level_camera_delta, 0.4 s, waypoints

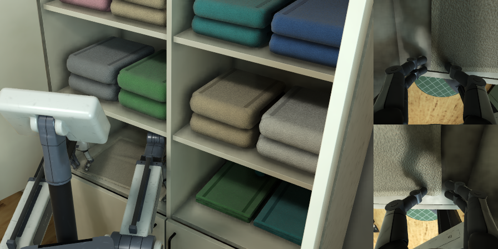R -77 1146 1425, 3 100 -2, 89 -3 -45, 34, tips 0 -26 145, 12 25 146, -12 25 147. L -407 1147 1602, 0 100 1, 89 0 -46, 34, tips 0 26 146, 12 -25 147, -12 -25 147. Camera 2026, 1 51 86, 100 -2 0

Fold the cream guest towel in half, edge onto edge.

R494501500502502503501t500499500i500501500m500500500 L497500503500502500499t500500499i500500500m500500500
